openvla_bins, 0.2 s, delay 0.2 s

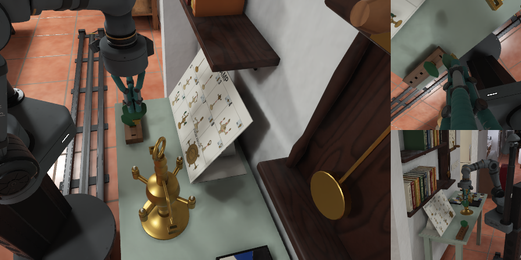R -168 -64 710, -5 65 75, 25 74 -62, 6. Base. Camera 726, 5 -66 -75

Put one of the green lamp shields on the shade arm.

143 135 99 128 126 127 0 128 128 128
